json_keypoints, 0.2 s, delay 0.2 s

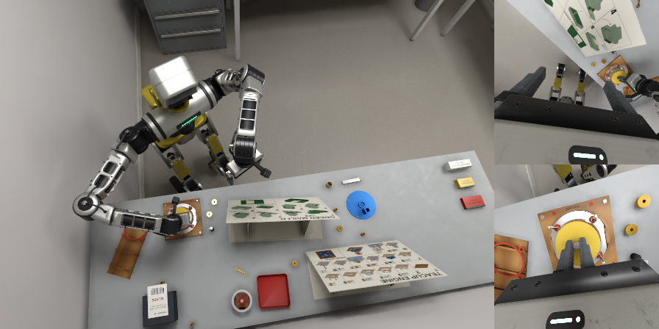R 354 -263 73, -30 18 -94, 50 87 0, 12. L 450 18 363, 0 0 -100, 0 -100 0, 110. Base. Camera 717 -204 1329, -27 24 -93, 63 78 2
{"right": {"points": [390.0, -284.3, 185.0, 345.6, -276.9, 72.6, 361.8, -248.8, 72.7]}, "left": {"points": [449.9, 18.5, 482.8, 449.9, -46.5, 362.8, 450.0, 83.5, 362.8]}, "base": [0.0, 0.0, 0.000]}

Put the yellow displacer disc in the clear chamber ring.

{"right": {"points": [390.0, -283.9, 175.5, 348.7, -271.0, 63.1, 358.8, -253.7, 63.2]}}
